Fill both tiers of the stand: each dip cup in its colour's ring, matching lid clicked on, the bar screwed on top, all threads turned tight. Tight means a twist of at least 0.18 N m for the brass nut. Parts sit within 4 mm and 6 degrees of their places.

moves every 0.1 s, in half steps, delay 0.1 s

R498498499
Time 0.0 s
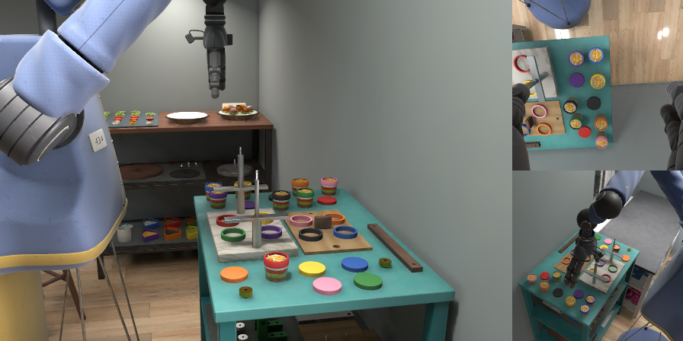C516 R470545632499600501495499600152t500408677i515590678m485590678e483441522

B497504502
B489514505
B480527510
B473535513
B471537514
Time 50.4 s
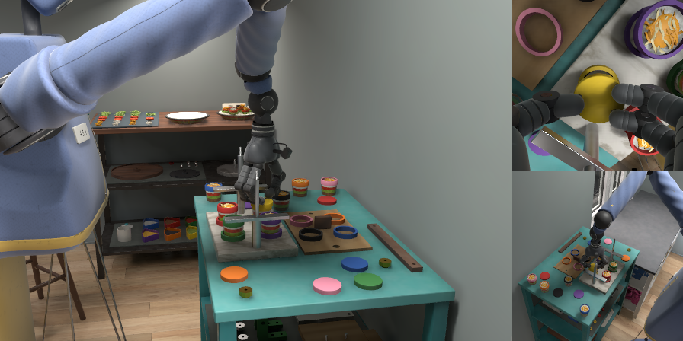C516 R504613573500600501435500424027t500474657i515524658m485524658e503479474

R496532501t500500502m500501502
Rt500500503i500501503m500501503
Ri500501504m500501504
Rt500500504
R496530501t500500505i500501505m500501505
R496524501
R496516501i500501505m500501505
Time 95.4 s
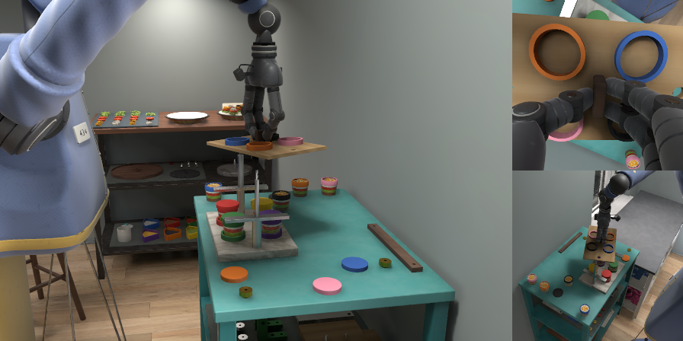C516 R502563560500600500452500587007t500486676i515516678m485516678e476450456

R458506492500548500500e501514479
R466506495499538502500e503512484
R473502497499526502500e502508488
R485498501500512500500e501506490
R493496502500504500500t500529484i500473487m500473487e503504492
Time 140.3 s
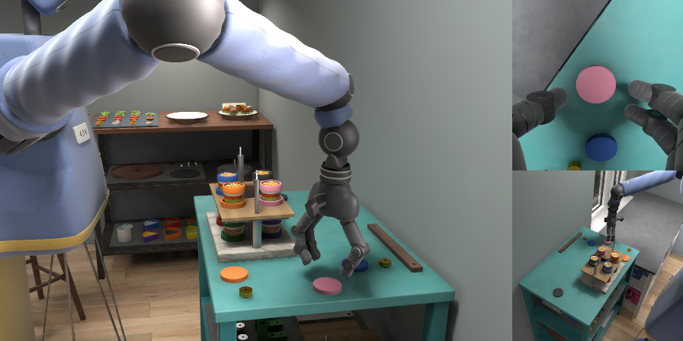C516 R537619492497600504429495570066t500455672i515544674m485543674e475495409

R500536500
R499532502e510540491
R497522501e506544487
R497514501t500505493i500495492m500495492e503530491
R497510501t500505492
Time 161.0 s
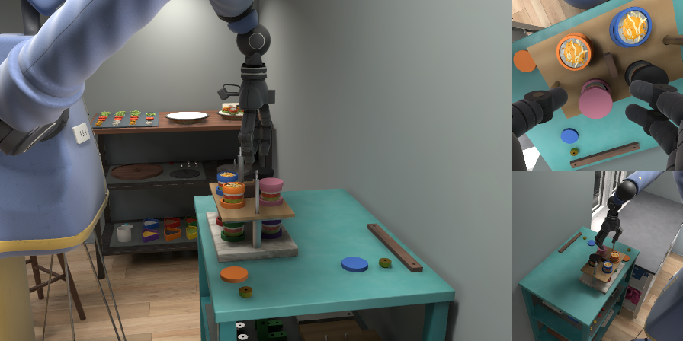C516 R498572546500600503515497599067t500455672i515544674m485544674e477461439

R475472399500444500500e432512396
R475482394500444500500e430520396
R474496392499442502500e435532400
R474512396499440502500e438536409
R477538408497440501500e440526427
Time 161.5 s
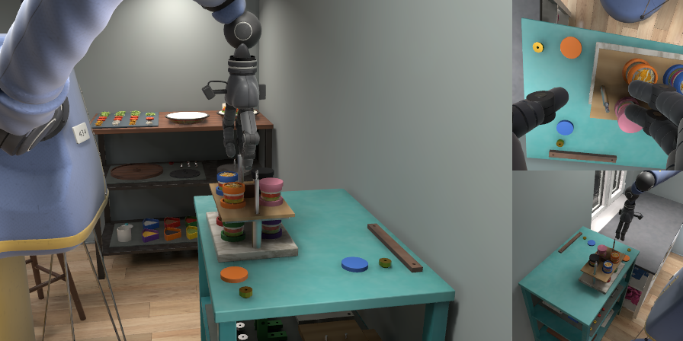C516 R492570517498600504462495593066t500455672i515544674m485544674e458467411

R480562421497442501500e458530443
R486584449499444502500e492544461
R493600472499444502500e522554478
R498610489500446500500e540556495
R497608497500450500500e544552502
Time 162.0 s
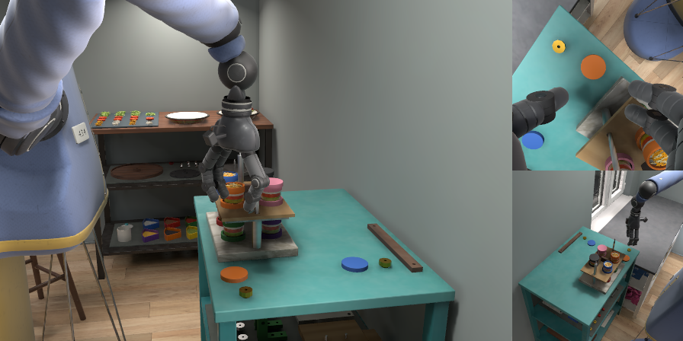C516 R489594504495600503421494561066t500455672i515544674m485544674e458478403

R496604501500456500500e546552507
R495596502500460500500
R497574501501470498500e535558497
R499550502501482498500e523548493
R497522501501492498500
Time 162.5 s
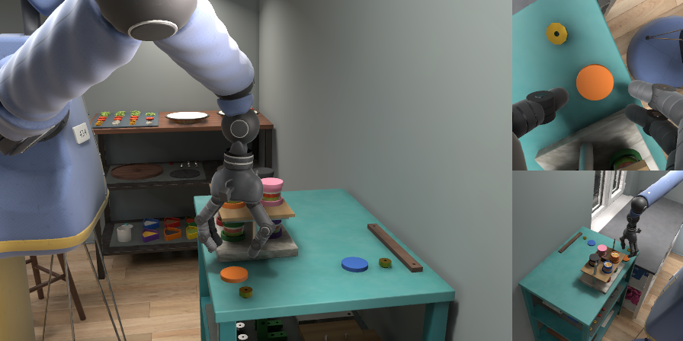C516 R489617504494600501406494533066t500455672i515544674m485544674e469490406

R497504503
hold
hold
R499512502
R500528500
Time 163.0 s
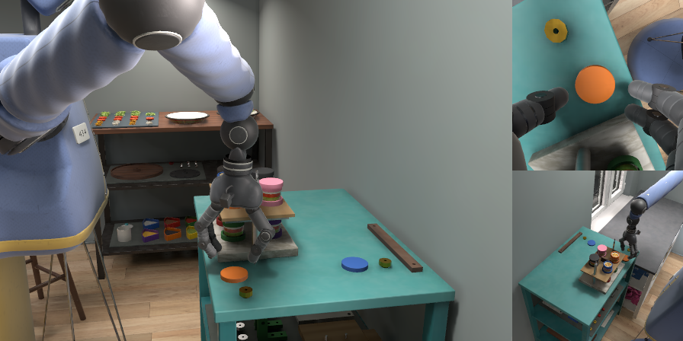C516 R488618504494600501405494532066t500455672i515544674m485544674e470491406

R500534500503500499500
R497532501
R497526501
R497518503t500502496i500496494m500495494
R497514503t500505492i500495492m500495492
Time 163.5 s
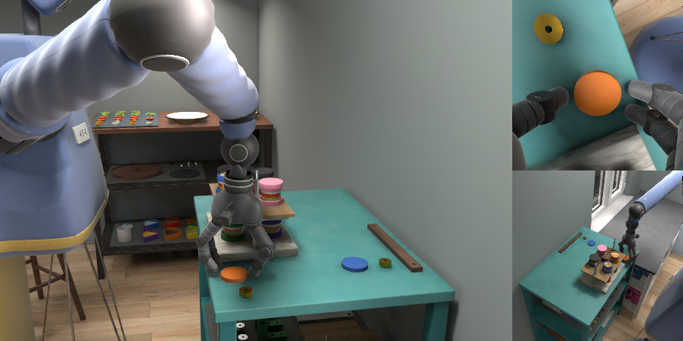C516 R489627504495600503405494532064t500456672i515542672m485542672e473497406

R497510501i500495493m500495493
R499508502t500503495i500496493m500496493
R497508501t500502497i500496494m500496494e501522492
R497508501t500501497i500496495m500496495e500532487
R497508501t500502497i500496498m500496498e500532487
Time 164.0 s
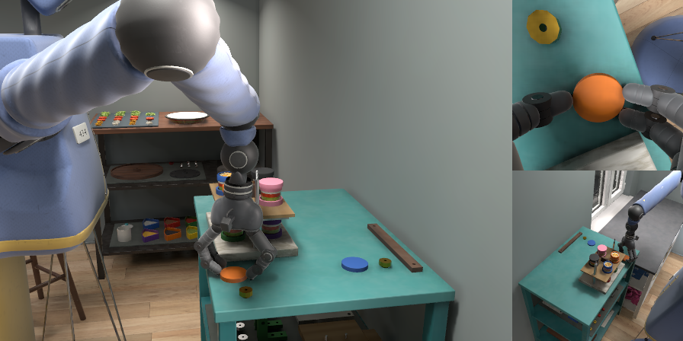C516 R489630504495600503405494532050t500462662i515534661m485534661e474501405

R497506501t500501499i500500499m500501500e499522491
Rt500504503i500498499m500498499e498514493
Rt500510502i500494498m500494498
Ri500493498m500493498
Rt500510498i500491497m500491497
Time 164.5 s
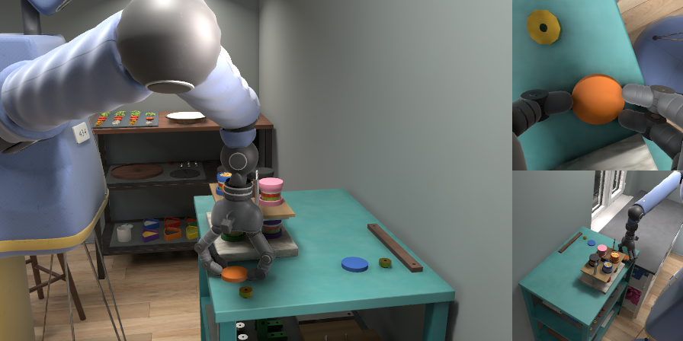C516 R489630504496600502405495532049t500462663i515534660m485534661e474503404

Rt500511495i500490497m500490496
Rt500512495
Ri500489496m500489496
R497498501
R497484503
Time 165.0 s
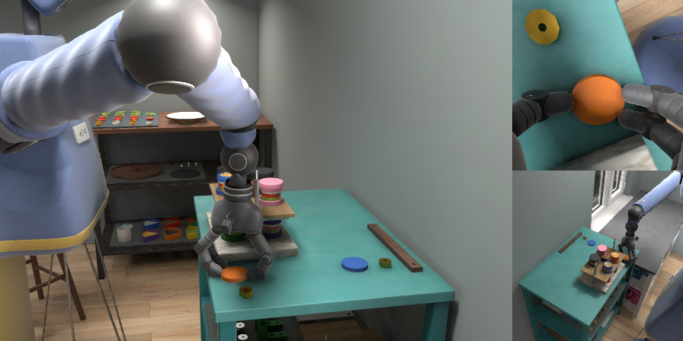C516 R489630504495600503405495532049t500463661i515534660m485534661e474503404

R497464503t500513496i500488496m500488496
R496436505
R497416509500502500500e472456495
R497404514e470446500
R499398516499502502500e472448501
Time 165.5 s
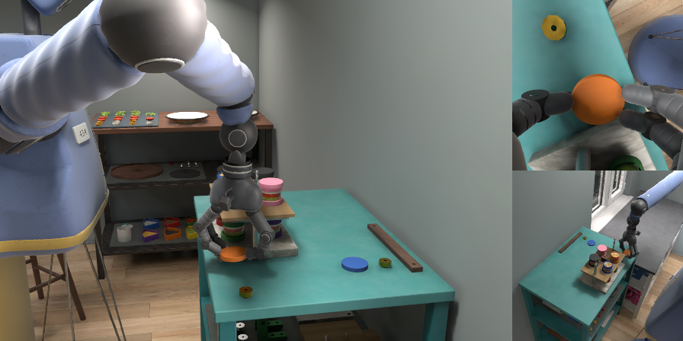C516 R488613505495600503406495533049t500463661i515534661m485534661e469493403

R498396518499504502500e472452501
R498396518e472450503
R497396520499504502500e473450506
R498398525e476452509
R498404537499504502500e485450520
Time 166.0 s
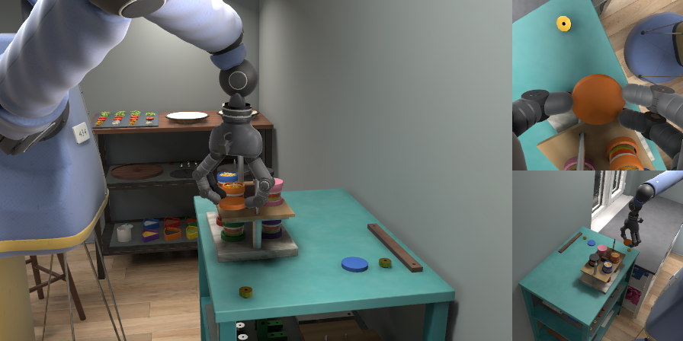C516 R488586510495600503407494535049t500463661i515534661m485534661e462479406

R498412550e493442533
R497428571500504500500e497422558
R494450587e510426571
R494476599500502500500e533454577
R494498599502504501500e548480576
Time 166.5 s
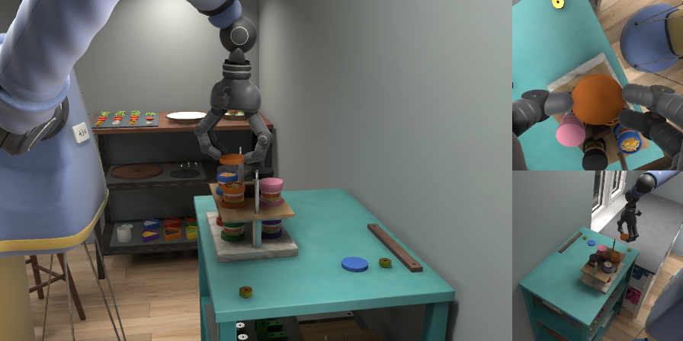C516 R487570530495600503408494538049t500463661i515534661m485534661e464460423

R496524587e553498567
R495540570502502501500e555512557
R497546541e542522531
R497538516e525524506
R496520501
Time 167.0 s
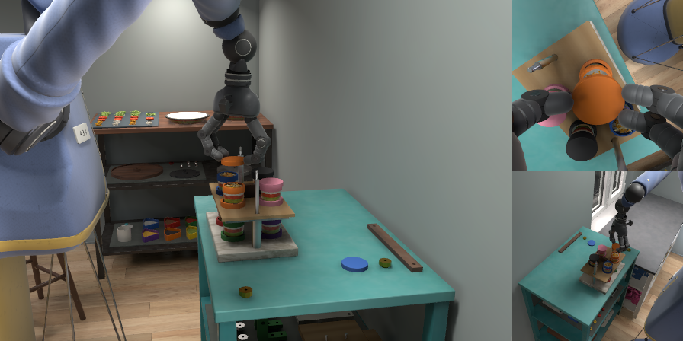C516 R487579545494600503409493540049t500463661i515534661m485534661e476461438

R497504501
hold
hold
hold
hold
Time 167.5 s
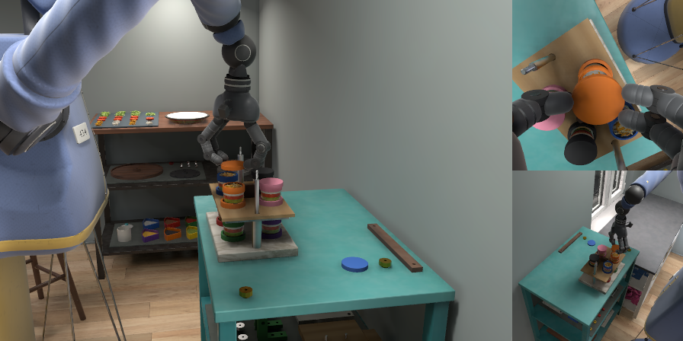C516 R487580545494600504408493540049t500463661i515534661m485534661e476462438

R497518501499500502500
R497536501501500504500
R497544501
R497540501e517524499
R497532503500500500500
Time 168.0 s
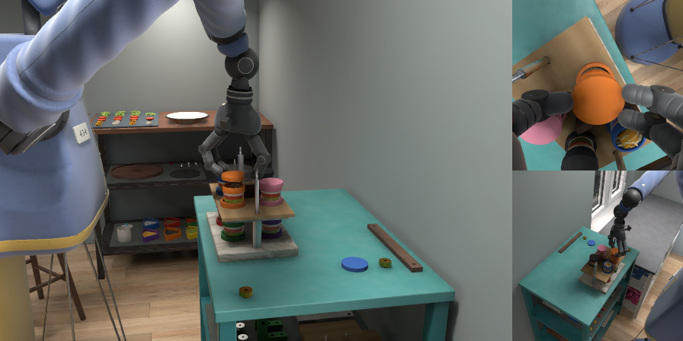C516 R487589544492600504409491540049t500463661i515534661m485534661e481467438

R497520503
R497510501
hold
hold
hold
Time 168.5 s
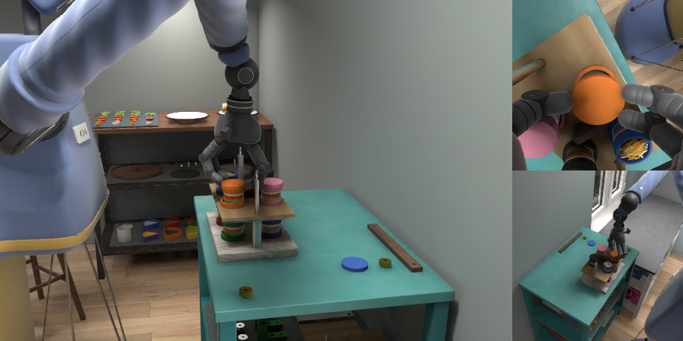C516 R487592545492600504409491540049t500463661i515534661m485534661e483469439

R497496501t500510497i500491497m500490497
R497494501t500503499i500497499m500497499
R497492503t500499501i500501501m500501501
R497486503t500498503i500502504m500502504
R497476501497500497500t500496506i500504506m500504506
R496470501496500492500t500500502i500496498m500496498
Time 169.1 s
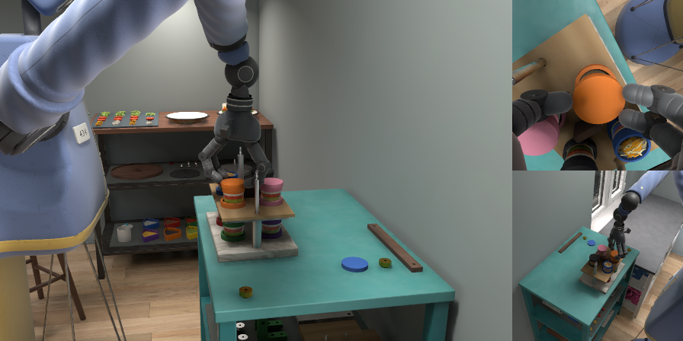C516 R487590545492600504409491540052t500461663i515536663m485536664e481467439

R495478502496500492500t500503495i500489495m500489495
R497488503498500493500i500489495
R499496502498500493500i500496499m500496499
R499500502498500493500t500508496i500500499m500501499
R497502501t500501499i500497500m500497500
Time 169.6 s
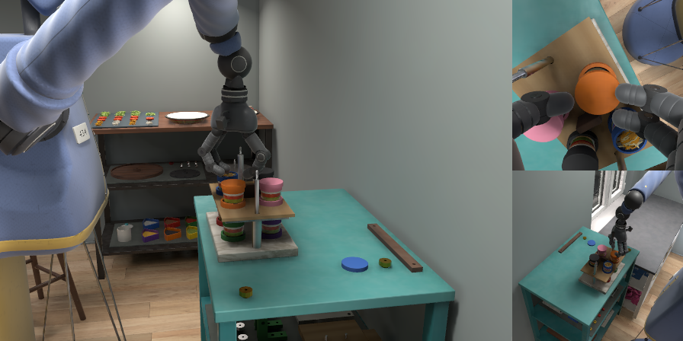C516 R487587544499600501408498540041t500464660i515527660m485527660e480463441

Rt500508500
R497502501t500502499i500494499m500494499
R497504503t500508497i500492498m500492498
R497504503t500502500i500500501m500499500e502502501
R497504501t500504499i500498499m500498499e499500497
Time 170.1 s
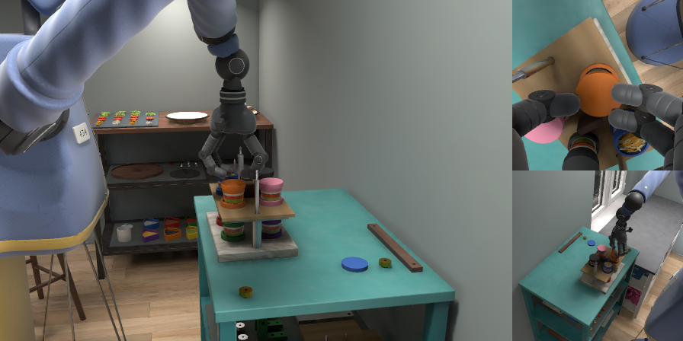C516 R487588544500600501408499540026t500472657i515520659m485521659e480463442

R497506501t500501502i500504501m500504501
R497508501m500503501
R497510501
R497514503
R497518503
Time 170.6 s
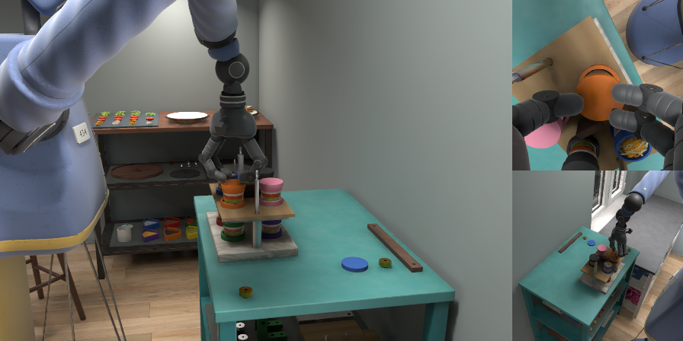C516 R487591544500600501408499540027t500474659i515524660m485524660e482464442

R499520504
R499526502t500501501
R499532502i500501502
R499532502m500501503
Rt500502503i500500504
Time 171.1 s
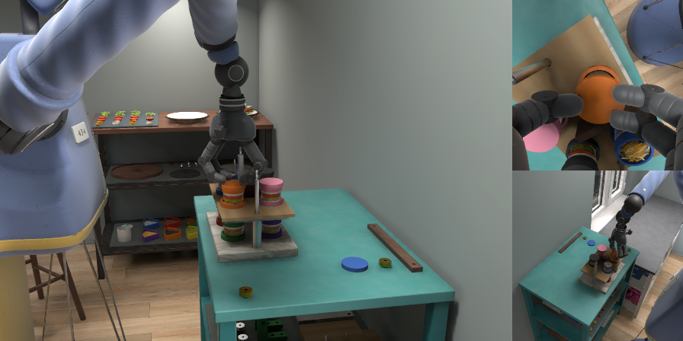C516 R487592544500600501408500540028t500474656i515524657m485524658e483466442

hold
Rt500502504i500501505m500501504
R497530501
R497524501t500501505i500501506m500501505
R497516503
R497506503
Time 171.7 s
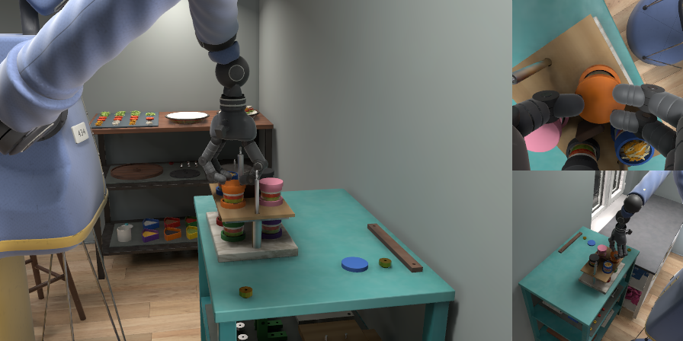C516 R487591544500600501408499540027t500475658i515524659m485524659e482465442

R497494501t500495504i500507505m500506504
R503476499t500485505i500518507m500518507e485488489
R512454496500502500500t500477511i500524513m500523513e472478482
R536438487500508500500t500484510i500516510m500514509
R561434476500512500500t500494506i500506505m500505505
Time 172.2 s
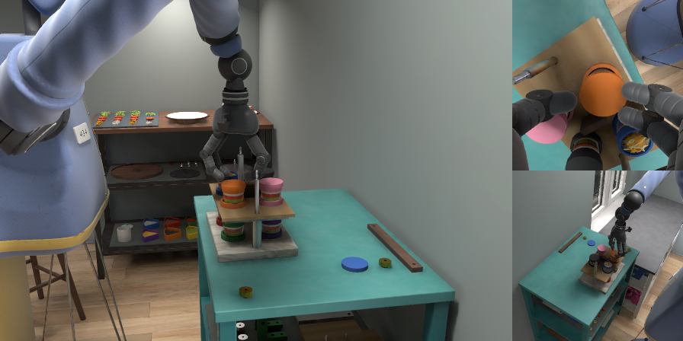C516 R490584543499600501409499541063t500458668i515543672m485543672e477461439

R579440468499512502500t500500502i500498501
R590452465499514502500i500497499m500499500e482498477
R596470465500516500500t500501499m500499500e493502485
R596488465500516500500t500500499e503512491
R594514465500516500500e515524493
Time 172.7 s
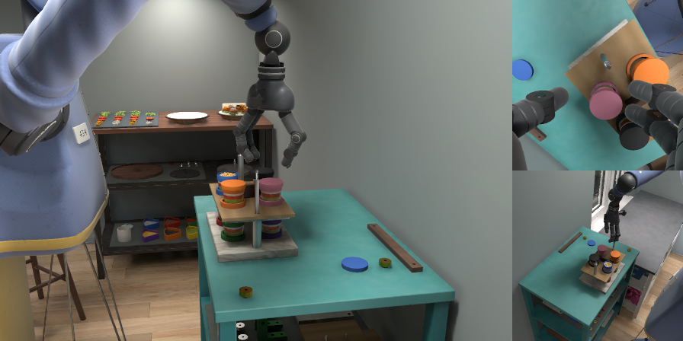C516 R513572534498600502415497553066t500456672i515543673m485544674e473462433

R590538465500518500500
R582558469499518497500
R573570472499516497500
R565580476501516498500e536552500
R558586478501516498500e536554500
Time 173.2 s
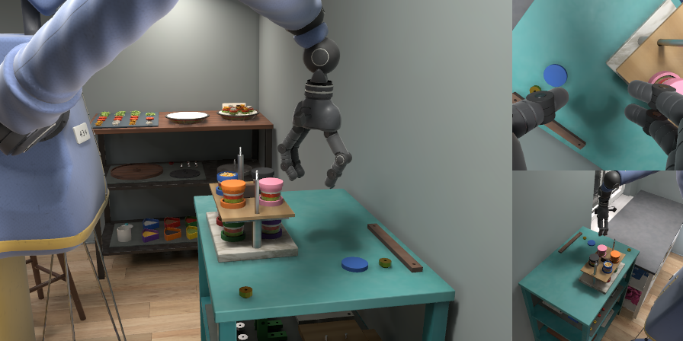C516 R536586525496600503424495565066t500455672i515543673m485544674e482473433

R556590479501516498500e538560500
R556590479501516498500e535560501
R553588480501514498500e535558503
R548580483501512498500e532554505
R536560487501508498500
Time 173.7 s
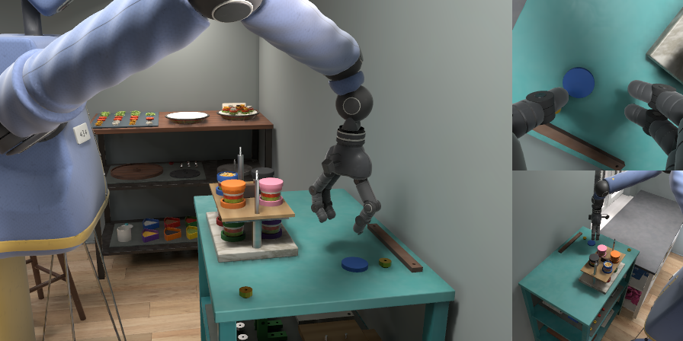C516 R551609519496600504434494575066t500455672i515543673m485544674e491486434

R524542491501506498500
R511518498
hold
hold
hold
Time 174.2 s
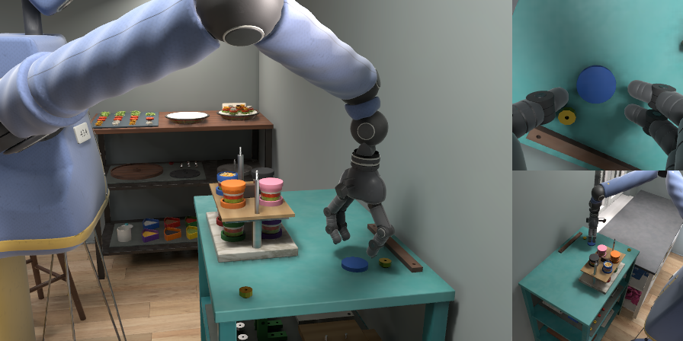C516 R556617517497600505437494577066t500455672i515543673m485544674e493490434

R499514504e508528494
R499528502e514550490
R498538499e515548493
R498534499e511532498
R497528501e508520501
